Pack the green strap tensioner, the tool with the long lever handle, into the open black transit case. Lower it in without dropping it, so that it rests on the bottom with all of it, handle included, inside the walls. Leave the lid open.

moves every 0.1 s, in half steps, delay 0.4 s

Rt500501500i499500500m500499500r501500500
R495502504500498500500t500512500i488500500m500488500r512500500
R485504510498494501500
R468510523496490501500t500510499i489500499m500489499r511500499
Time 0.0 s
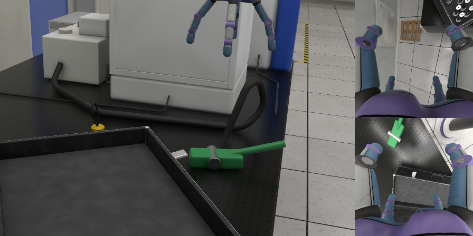C521 R540566569500600500482500402195t500390679i609500679m500609679r391500679 L596547349457584468445504584196t500610679i610500679m500390679r390500679

R450516537494486502500t500506499i490500499m500490499r510500499
R434522550493480503500t500505500i491500500m500491500r509500500
R423526561492476507500t500505500i495500500m500495500r505500500
R417528567491476510500
R415530568490478513500t500505502i485500501m500485501r515500501
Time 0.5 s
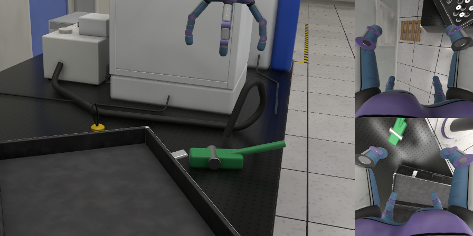C521 R536567571499600499487499401174t500403679i597500679m500597679r403500679 L596547349457584468445504584196t500610679i610500679m500390679r390500679

R416534566489478515500t500502500i499500500m500499500r501500500
R416538564488480518500t500502500i502500500m500502500r498500500
R417544561487482520500t500501499
R416550555487484522500
R418556548488486529500
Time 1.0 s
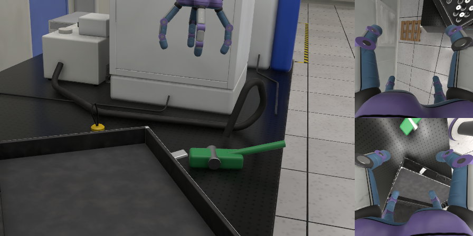C521 R514575589494599488510489401151t500411680i582500679m500582679r418500679 L596547349457584468445504584196t500610679i610500679m500390679r390500679

R418562543489492532500
R425568543491498536500
R431572543491502538500
R442574543494510539500
R452572543498516538500
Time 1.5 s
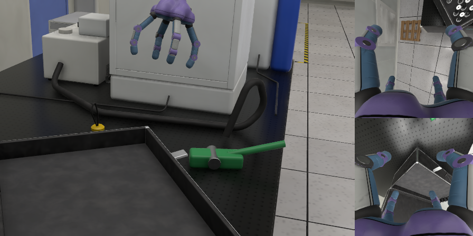C521 R491588602478594474529481406155t500413679i587500679m500587679r413500679 L596547349457584468445504583196t500610679i610500679m500390679r390500679

R467568541501522536500
R477564539503526533500
R489560537501528530500
R498554533501530525500
R507544523502528521500
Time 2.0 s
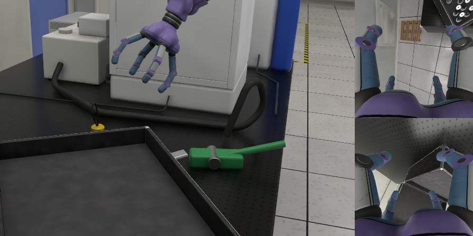C521 R474606613449581472529485405155t500413679i587500679m500587679r413500679 L596547349457584468445504584196t500610679i610500679m500390679r390500679

R510530513501522514500
R507520506501516508500
R506514504501514508500
R506512504499512509500
R510512504499514509500
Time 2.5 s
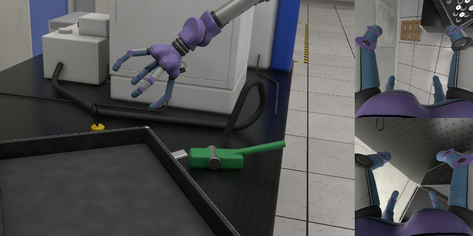C521 R472619622427567488508491401155t500413679i587500679m500587679r413500679 L596547349457584468445504584196t500610679i610500679m500390679r390500679

R514514503501518508500
R520518501500522506500
R522516502500524506500
R530516499501528508500
R536514494501534508500
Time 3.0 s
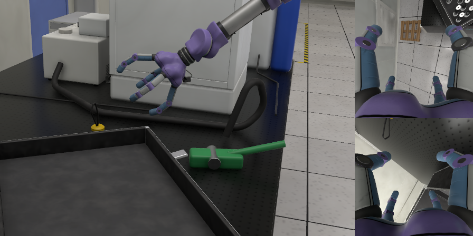C521 R474623624421561499495492400155t500413679i587500679m500587679r413500679 L596547349457584468445504584196t500610679i610500679m500390679r390500679

R547514488500538506500
R552514486501538502500
R559516487499536496500
R565520489497536488500
R569526490497534482500
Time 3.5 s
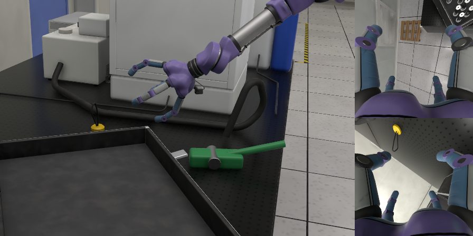C521 R481627625419557518473491404155t500413679i587500679m500587679r413500679 L596547349457584468445504584196t500610679i610500679m500390679r390500679

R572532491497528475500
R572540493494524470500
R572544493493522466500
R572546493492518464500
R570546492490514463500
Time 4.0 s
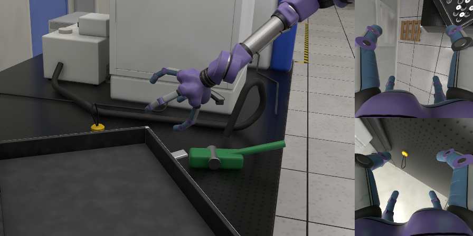C521 R497632622433562541443493418155t500413679i587500679m500587679r413500679 L596547349457584468445504584196t500610679i610500679m500390679r390500679

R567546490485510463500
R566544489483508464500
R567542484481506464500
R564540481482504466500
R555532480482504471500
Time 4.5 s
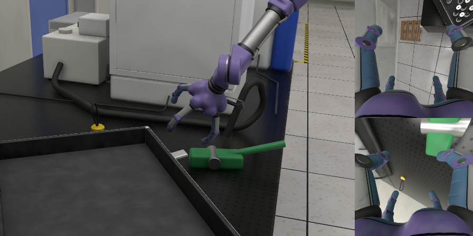C521 R520646620465582545429508430155t500413679i587500679m500587679r413500679 L596547349457584468445504584196t500610679i610500679m500390679r390500679

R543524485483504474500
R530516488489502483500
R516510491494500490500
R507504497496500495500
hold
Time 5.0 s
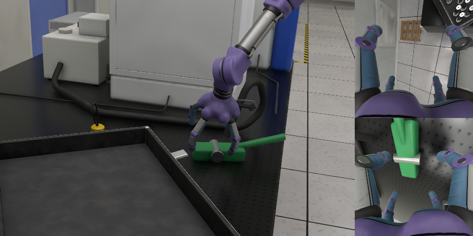C521 R538657614492594532430518431155t500413679i587500679m500587679r413500679 L596547349457584468445504584196t500610679i610500679m500390679r390500679

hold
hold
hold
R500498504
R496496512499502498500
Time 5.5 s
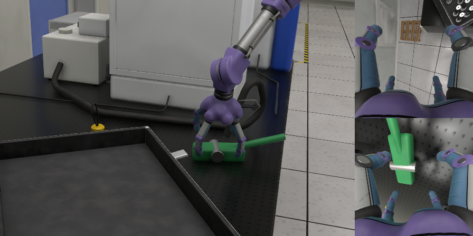C521 R541659613499596528431520430155t500413679i587500679m500587679r413500679 L596547349457584468445504584196t500610679i610500679m500390679r390500679

R493492524499504496500
R491488536497504497500
R492486544494504496500
R495490547491504493500
R497492546488504492500
R504496543486504491500
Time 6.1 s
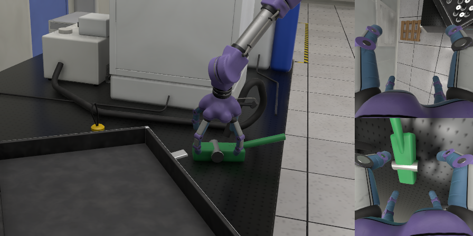C521 R540658616501596528431520431155t500413679i587500679m500587679r413500679 L596547349457584468445504584196t500610679i610500679m500390679r390500679

R510502535482502492500
R510506524477500492500
R512508515476498493500
R511512506476496494500
R510514498477496496500
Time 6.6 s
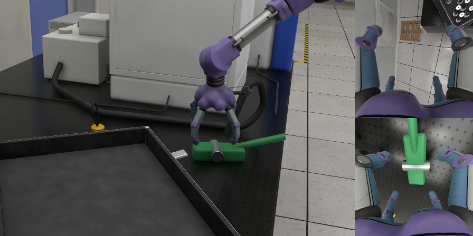C521 R540655627508598518429518432155t500413679i587500679m500587679r413500679 L596546349457584468445504584196t500610679i610500679m500390679r390500679

R510514492478496498500
R506510493482496498500
R504508494488498498500
R501504497496498500500
hold
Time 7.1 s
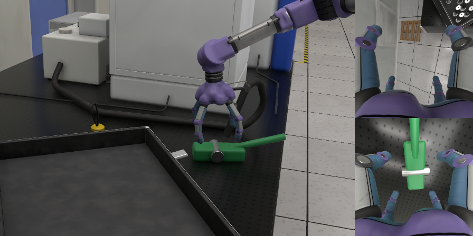C521 R543658630514599496432506427155t500413679i587500679m500587679r413500679 L596547349457584468445504584196t500610679i610500679m500390679r390500679

R500500500
hold
hold
R500506500t500508500i496500500m500496500r504500500
R500516500
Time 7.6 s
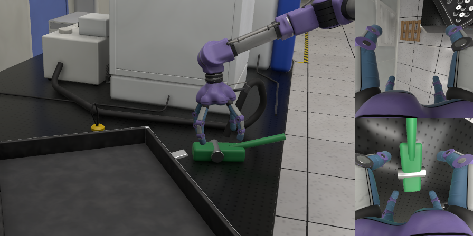C521 R544659628515598487434500425155t500413679i587500679m500587679r413500679 L596547349457584468445504584196t500610679i610500679m500390679r390500679

R502530499i496500500m500496500r504500500
R501540497t500501500i495500500m500496500r504500500
R501548497t500499500m500496500r504500500
R499548498t500499500i495500500m500495500r505500500
R500542500t500502500i495500500m500495500r505500500
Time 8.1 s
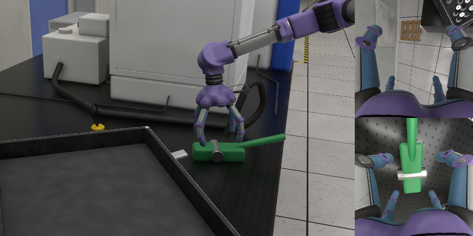C521 R544661628515598487434500425145t500420679i584500679m500584679r416500679 L596547349457584468445504584196t500610679i610500679m500390679r390500679

R500532500t500503500i495500500m500495500r505500500
R500524500t500503500i495500500m500495500r505500500
R500516500t500503500i495500500m500495500r505500500
R499508498t500503500i495500500m500495500r505500500
Rt500504500i495500500m500495500r505500500
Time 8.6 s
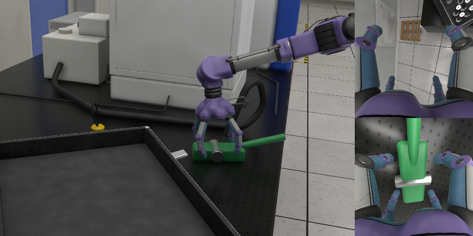C521 R544673628515598487434500425137t500421679i577500679m500578679r422500679 L596547349457584468445504584196t500610679i610500679m500390679r390500679

R502502499t500505500i495500500m500495500r505500500
Rt500505500i495500500m500495500r505500500
Rt500505500i495500500m500495500r505500500
Rt500505500i495500500m500495500r505500500
Rt500505500i495500500m500495500r505500500
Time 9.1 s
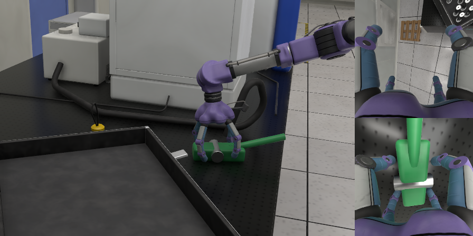C521 R544676628515598487434500425126t500425679i571500679m500571679r428500679 L596547349457584468445504584196t500610679i610500679m500390679r390500679

Rt500505500i495500500m500495500r505500500
Rt500505500i495500500m500495500r499500500
Rt500505500i495500500m500495500r499500500
Rt500499500i499500500m500495500
Rt500501500i499500500m500499500r501500500
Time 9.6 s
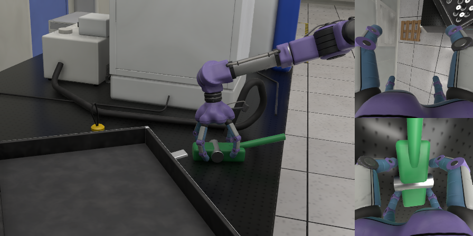C521 R544676628515598487434500425110t500434679i563500679m500563679r435500679 L596547349457584468445504584196t500610679i610500679m500390679r390500679

Rt500513498i482500496m500483496r518501497
Rt500526493i466500489m500467489r535501491
Rt500534489i456499482m499457482r545501484
Ri460494484m496459484r539504486
Ri464489485m494460483r533509488
R495492498i464486486r532511489
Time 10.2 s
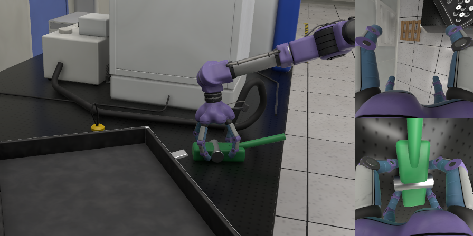C521 R544676628515598487434500425098t500438679i557502679m502556678r439498678 L596547349457584468445504584196t500610679i610500679m500390679r390500679

R490486497i464485486m493460484r532513489
R483470496i464484485r532514488
R476454494i464483485r532515488
R465432493i464482484m492461484r532516488
R459426488i464481484r532517488
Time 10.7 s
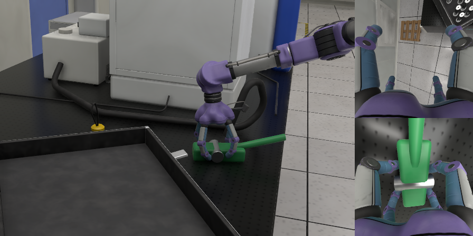C521 R544676628515598488434501425093t500441678i552507677m504554678r446493677 L596547349457584468445504584196t500610679i610500679m500390679r390500679

R455424490i463480484m491461484
R456428487i463479484r532518488
R464438491i463478484m490461484r532519488
R473450491t500529491i463477484r532520488
R483466494i463476483r532521487
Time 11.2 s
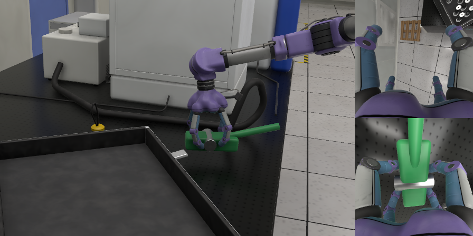C521 R536663625514598487434500425093t500441678i552507677m504554678r446494677 L596547349457584468445504583196t500610679i610500679m500390679r390500679

R488476496i463475483m488461484
Ri463474483r532522488
hold
R500492500i463473482m486461484r532524487
hold
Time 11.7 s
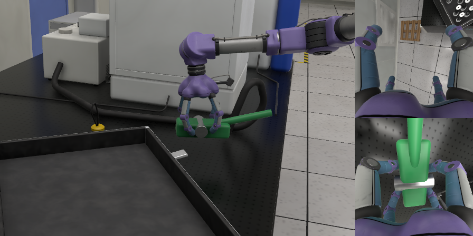C521 R528651623514598487434500425093t500441678i552506678m505554678r446494677 L596547349457584468445504584196t500610679i610500679m500390679r390500679

Rr532525486
R499486496499502498500
R495480493m484461483r532527486
R490468487499504498500
R487458479499508498500
R479444470502512499500
R473436459501514497500t501530490m483461483
